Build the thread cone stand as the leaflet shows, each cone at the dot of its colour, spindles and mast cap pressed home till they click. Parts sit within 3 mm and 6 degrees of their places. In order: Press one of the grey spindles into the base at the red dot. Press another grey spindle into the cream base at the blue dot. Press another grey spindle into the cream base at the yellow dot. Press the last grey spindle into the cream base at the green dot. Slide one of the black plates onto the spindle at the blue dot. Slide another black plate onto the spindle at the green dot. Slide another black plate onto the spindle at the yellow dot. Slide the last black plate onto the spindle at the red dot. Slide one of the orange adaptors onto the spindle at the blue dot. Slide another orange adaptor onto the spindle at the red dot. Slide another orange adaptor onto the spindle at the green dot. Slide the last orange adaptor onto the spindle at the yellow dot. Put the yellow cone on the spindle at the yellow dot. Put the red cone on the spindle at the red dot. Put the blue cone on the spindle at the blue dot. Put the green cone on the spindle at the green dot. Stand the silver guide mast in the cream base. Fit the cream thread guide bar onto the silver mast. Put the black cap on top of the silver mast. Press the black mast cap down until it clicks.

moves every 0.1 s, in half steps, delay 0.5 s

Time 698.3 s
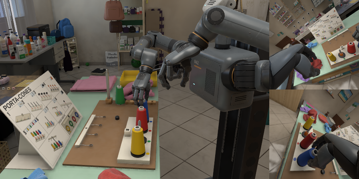C522 R503621514498600498448498415050t516513624i527580625m506579625r487542558e526570624 L529573437500600501600500507034t517479624i526428624m506427625r487460566e628553398

R477484547500538500500
R479490547502538500500
R479496545502536500500
R477498543500536500500
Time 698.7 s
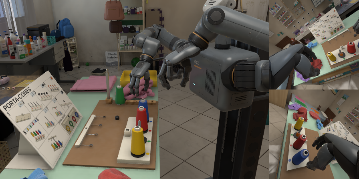C522 R501610520498600498431497428057t517510624i527584625m506584625r487540565e531563626 L529573437500600501600500507034t517479624i526428624m506427625r487460566e628553398

R479500543500538500500
R479502543500538500500
R480502541502538500500
R480500541502536500500
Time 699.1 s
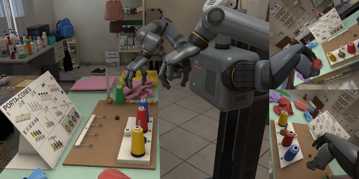C522 R495606531497600499412497453057t517510624i527584625m506583625r487540566e545552628 L529573437500600501600500507034t517479624i526428624m506427625r487460566e628553398

R480500541500536500500
R480500541500538500500
R480500539500538500500
R480500539502538500500
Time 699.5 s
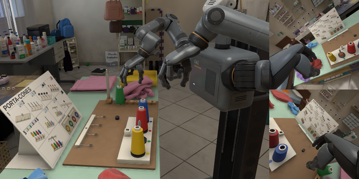C522 R491607540497600499402497480057t517510624i527584625m506583625r487540566e550548628 L529573437500600501600500507034t517479624i526428624m506427625r487460566e628553398

R482502542502536500500
R480500541500536500500
R480500541500538500500
R479502543502538500500
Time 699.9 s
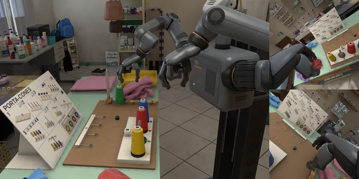C522 R487606548497600500400497505057t517510624i527584625m506583625r487540566e551547628 L529573437500600501600500507034t517479624i526428624m506427625r487460566e628553398

R479502545502538500500
R479504545502536500500
R477508545500536500500
R477514547500538500500
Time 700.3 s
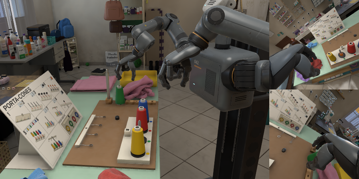C522 R482607558498600500407498536057t517510624i527584625m506583625r487540566e549548628 L529573437500600501600500507034t517479624i526428624m506427625r487460566e628553398

R476522549502538500500
R479536545502536500500
R482548538500536500500
R488550523500526500500
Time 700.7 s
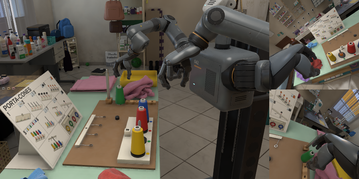C522 R478608568498600501421498561057t517510624i527584625m506583625r487540566e546550628 L529573437500600501600500507034t517479624i526428624m506427625r487460566e628553398

R495546509502516500500
R500530502
R500512498
R502502498
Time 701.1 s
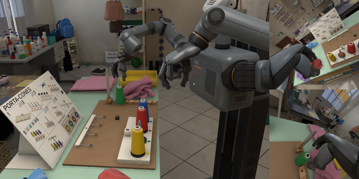C522 R473614577498600502438498578057t517510624i527584625m506583625r487540566e543554628 L529573437500600501600500507034t517479624i526428624m506427625r487460566e628553398

R502500500
hold
hold
R500512500t500503500i500498500m500497500
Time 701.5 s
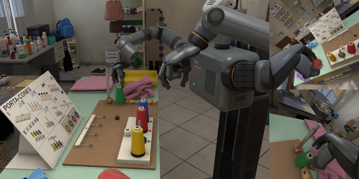C522 R472622579499600502447497585057t517510624i527584625m506583625r487540566e537561628 L529573437500600501600500507034t517479624i526428624m506427625r487460566e628553398

R500524500t500505500i500496500m500495500
R500534500i500496500m500495500
R498538500t500504500i500495500m500494500
R500534500t500504500i500495500m500494500
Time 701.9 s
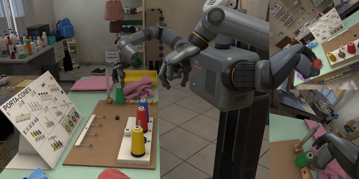C522 R472622579499600502447497585057t517510624i527584625m506583625r487540566e537561628 L529573437500600501600500507034t517479624i526428624m506427625r487460566e628553398

R500524500t500504500i499495500m500494500
R502512500t500504500i499494500m500494500
R500504500t500504500i499494500m500494500
R500502500t499499500i499494500m500499500
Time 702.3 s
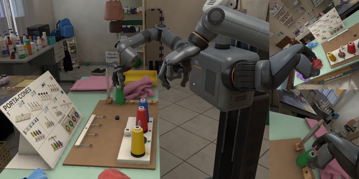C522 R472628579499600503447497585049t517514624i527580625m506579625r487540566e536562628 L529573437500600501600500507034t517479624i526428624m506427625r487460566e628553398

Rt500504499i500498499m500498499
Rt501513498i500496499m500495498r500500498
Rt502521496i499493498m500491497r500500497
Rt502521496i499491498m500490497r500500497
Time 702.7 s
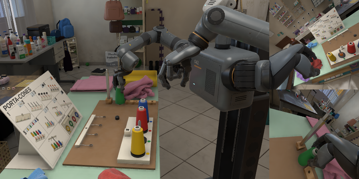C522 R472632579498600503447497585038t517517624i526573625m506571625r487540566e535565629 L529573437500600501600500507034t517479624i526428624m506427625r487460566e628553398

Ri499489498m500489497r500500497
Rt501520496r500500497
Rr500500497
Rr500500497
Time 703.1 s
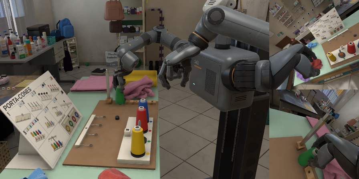C522 R472632579499600503447497585036t517518623i526572625m506571625r487540565e535565629 L529573437500600501600500507034t517479624i526428624m506427625r487460566e628553398

hold
R500496500r500501497
R500474500
R501446496500496500500
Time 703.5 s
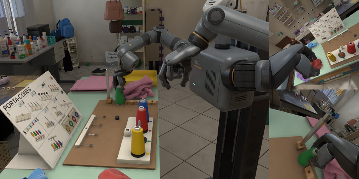C522 R472632579499600503447497585035t517519623i526571625m506570625r487540561e535565629 L529573437500600501600500507034t517479624i526428624m506427625r487460566e628553398

R505420481500484500500r500501499
R510408461500472500500
R515422440500466500500
R520442424500464500500
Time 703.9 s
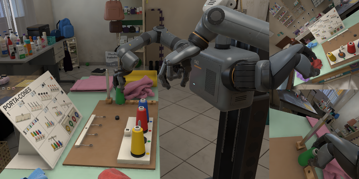C522 R472631579499600502447497585035t517519624i526571625m506570625r487541558e535565629 L529573437500600501600500507034t517479624i526428624m506427625r487460566e628553398

R521460418498462500500e463522488
R519470416498460500500e456524483
R520478420500462500500
R520480422500462500500
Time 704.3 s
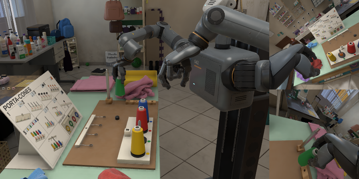C522 R474614573498600502435497576035t517519624i526571625m506570625r487542557e538559628 L529573437500600501600500507034t517479624i526428624m506427625r487460566e628553398

R520480424500462500500
R517480426500462500500
R517482428498462500500
R519482430498462500500
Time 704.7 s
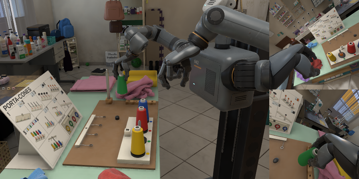C522 R478606555498600501416498554035t517519624i526571625m506570625r487542557e531563626 L529573437500600500600500507034t517479624i526428624m506427625r487460566e628553398

R519482430500462500500e465500466
R519480430500462500500t503521495r500501500e469490467
R519480428498462500500
R519482428498462500500
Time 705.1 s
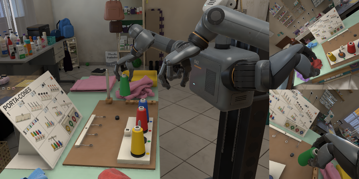C522 R482602539498600501404497528035t517519624i526571625m506570625r487542557e519570619 L529573437500600500600500508034t517479624i526428624m506427625r487460566e628553398

R517482428498462500500
R517480428498462500500
R519480426500462500500
R520478424500462500500
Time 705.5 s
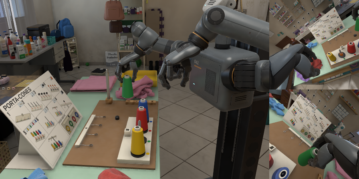C522 R486598523497600501400497499035t517519623i526571625m506570625r486543557e511570612 L529573437500600500600500508034t517479624i526428624m506427625r487460566e628553398

R520478420498462500500
R521480416498462500500
R521484412498462500500
R524490411498462502500
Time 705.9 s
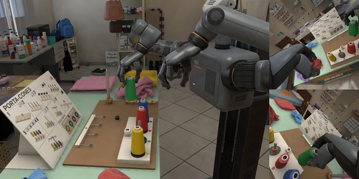C522 R490594505498600500406498467035t518519623i526571625m506570625r486543557e502572598 L529573437500600500600500507034t517479624i526428624m506427625r487460566e628553398

R523512416498466502500
R518536432500472500500t501520495
R510548461500480500500
R502546488498490500500
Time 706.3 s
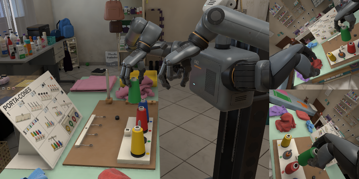C522 R494590489498600499417498444035t518519623i526571625m506570625r486543557e497572588 L529573437500600500600500508034t517479624i526428624m506427625r487460566e628553398

R500532500498496500500
R502514502
hold
R500500500
